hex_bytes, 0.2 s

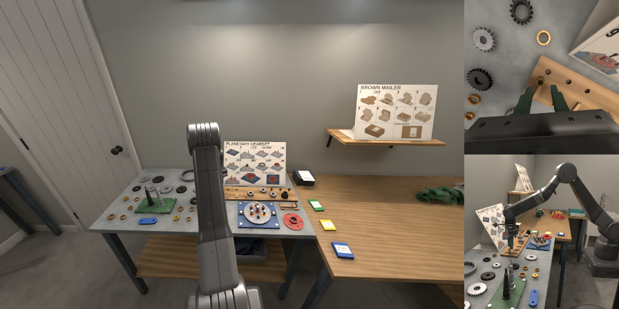R -84 637 742, 0 100 0, 86 0 50, 35. Base. Camera 1553, 0 49 87, 100 0 0

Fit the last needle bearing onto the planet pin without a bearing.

8567E7859800800800AEC800800800
